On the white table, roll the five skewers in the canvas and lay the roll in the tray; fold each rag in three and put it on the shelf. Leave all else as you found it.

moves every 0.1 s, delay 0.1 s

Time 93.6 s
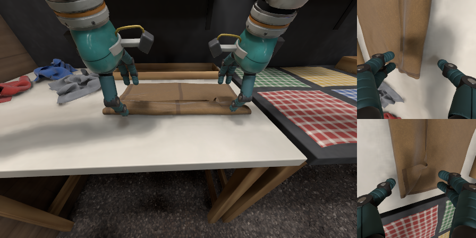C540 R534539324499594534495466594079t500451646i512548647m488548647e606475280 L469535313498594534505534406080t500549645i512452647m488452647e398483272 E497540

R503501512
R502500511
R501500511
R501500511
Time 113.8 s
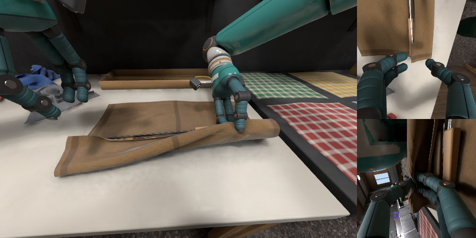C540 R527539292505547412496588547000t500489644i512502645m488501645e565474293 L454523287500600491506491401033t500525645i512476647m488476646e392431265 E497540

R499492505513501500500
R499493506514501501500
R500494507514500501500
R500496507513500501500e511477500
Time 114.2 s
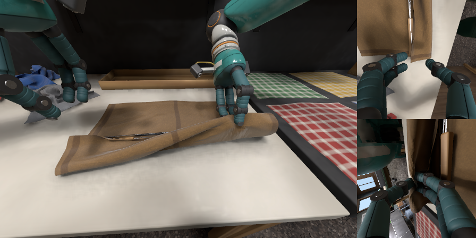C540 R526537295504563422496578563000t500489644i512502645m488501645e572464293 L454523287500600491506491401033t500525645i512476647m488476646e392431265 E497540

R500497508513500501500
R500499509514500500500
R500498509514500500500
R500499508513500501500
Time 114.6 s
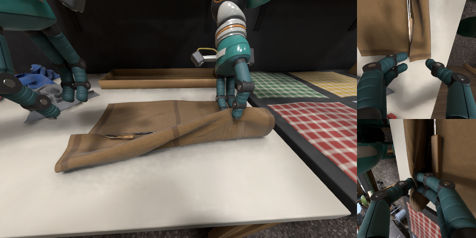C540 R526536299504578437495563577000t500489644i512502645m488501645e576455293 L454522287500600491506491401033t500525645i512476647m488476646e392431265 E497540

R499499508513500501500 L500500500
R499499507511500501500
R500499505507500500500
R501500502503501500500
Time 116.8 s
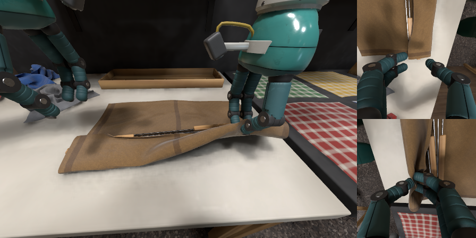C540 R527535286500600493494507600000t500489644i512502645m488501645e589434284 L454522287500600491506491401033t500525645i512476647m488476646e392431265 E497540

R501507485508500500500e493496501
R500509486507500500500
R500510486507500500500
R501512487507500500500
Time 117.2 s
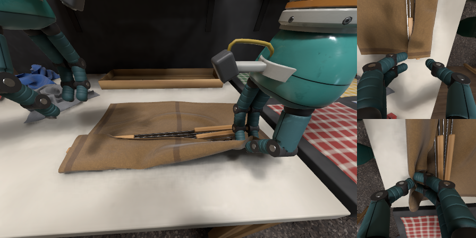C540 R527538279500600504494496600000t500489644i512502645m488501645e586434286 L454522287500600491506491401033t500525645i512476647m488476646e392431265 E497540

R501511488506500501500
R501508490505500501500
R501505494
R500503498501500500500
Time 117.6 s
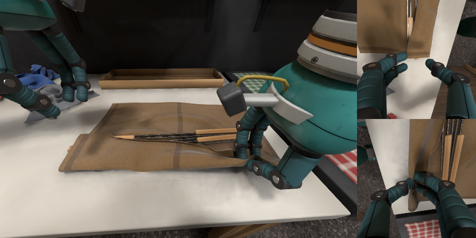C540 R528542275499599513494487599000t500489644i512502645m488501645e584439288 L454522287500600491506491401033t500525645i512476647m488476646e392431265 E497540

R500501499
hold
hold
hold
Rt500507497i500495498m500495498
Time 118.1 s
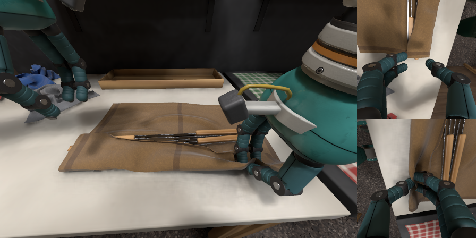C540 R528543275499599513494487599000t500489644i512502645m488501645e584439288 L454522287500600491506491401033t500525645i512476647m488476646e392431265 E497540

Rt500496500i500509501m500509501
R500501500t500480502i500521502m500525502
Rt500473502i500534502m500530502
hold
Ri500518500m500518500
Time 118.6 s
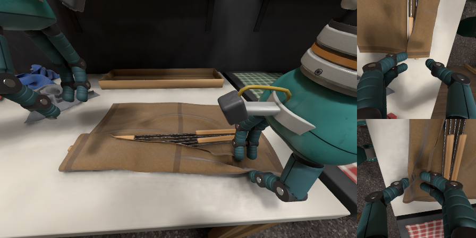C540 R528543275499599513494487599038t500469646i512525647m488524647e584439288 L454522287500600491506491401033t500525645i512476647m488476646e392431265 E497540

Ri500508499
Rt500498500
hold
hold
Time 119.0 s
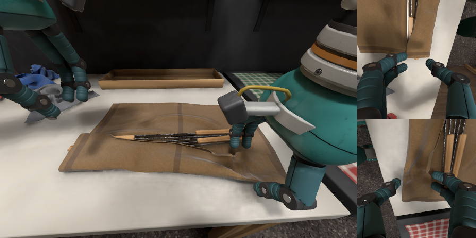C540 R528543275499599513494487599059t500461646i512538647m488537647e584439288 L454522287500600491506491401033t500525645i512476647m488476646e392431265 E497540

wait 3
R500501500
hold
R500501500
R500501500
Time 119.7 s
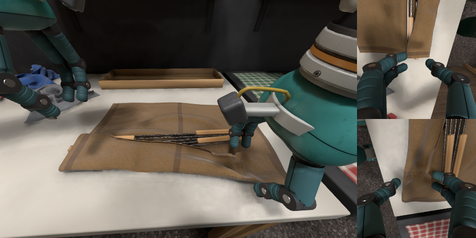C540 R528543275499599513494487599059t500461646i512538647m488537647e584439288 L454522287500600491506491401033t500525645i512476647m488476646e392431265 E497540

hold
R500501500
hold
hold
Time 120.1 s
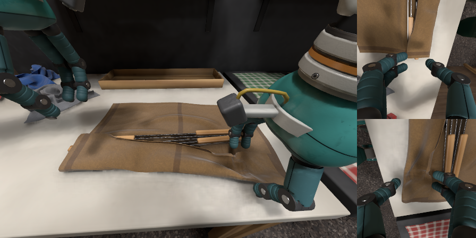C540 R528544275499599513494487599059t500461646i512538647m488537647e584440288 L454522287500600491506491401033t500525645i512476647m488476646e392431265 E497540

hold
R500498500 L501501500t500507500i500493500m500493500
R500494501499500500500 L503502500t500513500i500487500m500487500
R500489501496500500500 L506504500499500500500t500512500
R500486501495500499500 L508505501498500500500i500492500m500492500
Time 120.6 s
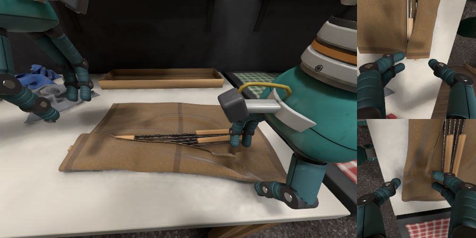C540 R528541275499600510494490599059t500461646i512538647m488537647e585437287 L456524287500599490506490401055t500537645i512465647m488465646e394431266 E497540

R498485503494500499500e501482494 L509506501497500500500
R496487504493500500500e499484494 L509507501
R493490506491500500500e498490497 L510508500498500499500
R490492509490500499500 L512510500497500499500
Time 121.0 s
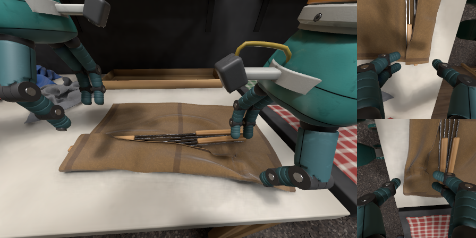C540 R526536276500600500494500600059t500461646i512538647m488537647e585431285 L459526288501599487506487401059t500538645i512463647m488463646e397434270 E497540

R488494510489500499500 L513511500497500500500
R489494510489500500500 L512509501498500500500
R491495507491500500500 L509507500e510503507
R494497504495500500500 L506505500499500500500e507501504
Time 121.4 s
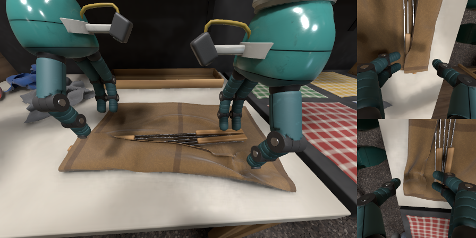C540 R521533280501599484494516598059t500461646i512538647m488537647e583432286 L465531287501599483506483402059t500538645i512463647m488463646e402436274 E497540

R497499502498500500500 L503502500e504501502
Le501500500
hold
hold
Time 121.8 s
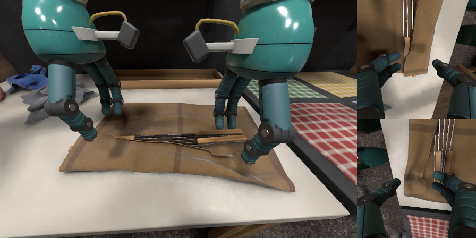C540 R521533280501599483494517598059t500461646i512538647m488537647e582433286 L465531288501598483506483402059t500538645i512463647m488463646e403437275 E497540

hold
R500500501 L500500502 B499500500
R500500504 L500500504 B497500500
R500500506 L500500506 B494500500
R500499508 L499500508 B491500500
R500499509 L499500509 B489500500
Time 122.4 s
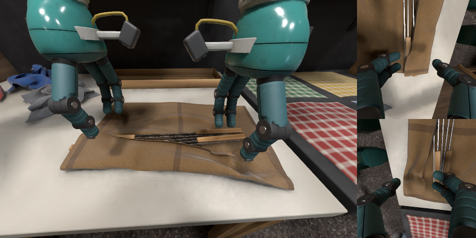C540 R522533283501598483496517598059t500461646i512538647m488537647e584434286 L466532292500598482504482402059t500538645i512463647m488463646e405438277 E497540

R499500511 L500500511 B488500500
R499500513 L500500514 B487500500
R500500514 L499500515 B486500500
R500500515 L499500514 B485500500
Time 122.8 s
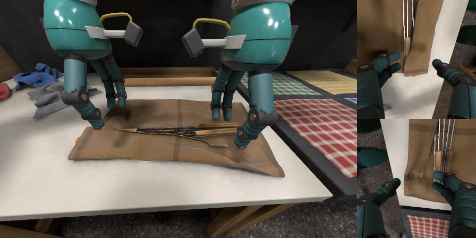C540 R523532287501598483495517598059t500461646i512538647m488537647e585434284 L467530295501598482505482402059t500538645i512463647m488463646e407438276 E497540

R499500515 L499500514 B485500501
R499500514 L499500515 B485500501
R499500514 L499500515 B486500500
R500500514 L499500514 B487500500
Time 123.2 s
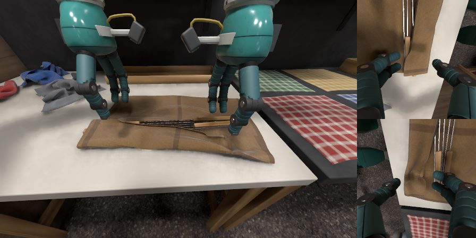C540 R521532293501598483494517598059t500461646i512538647m488537647e583436286 L465530301501598482506482402059t500538645i512463647m488463646e407440276 E497540

R500500513 L500500512e505499503 B488500500
R499500510e496500502 L500500510 B490500500
R499500508e496499501 L500500508 B492500500
R500499507 L499499507 B494500500
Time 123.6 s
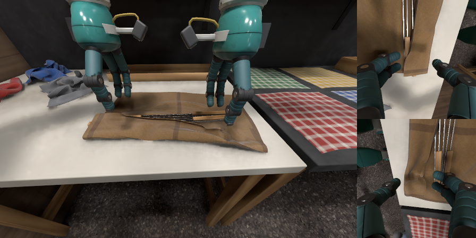C540 R521535297501599483493517598059t500461646i512538647m488537647e582439287 L466533304501598483507483402059t500538645i512463647m488463646e410443275 E497540

R500501503
R500501501 L500501501 B499500500
hold
hold
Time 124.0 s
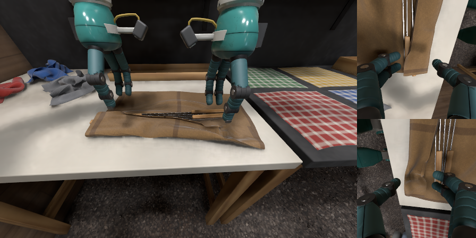C540 R522535302501599483495517598059t500461646i512538647m488537647e583439289 L467533310501598482505482402059t500538645i512463647m488463646e411443282 E497540

hold
Rm500501500 Lt500501500i500499500m500499500
R500502498501500500500t500491500i500509500m500510500 L501502498501500500500t500509500i500491500m500491500
R499504496502500500500t500490500i500510500 L503504496502500500500t500510500i500490500m500490500
R498506493503500500500 L504505493504500500500
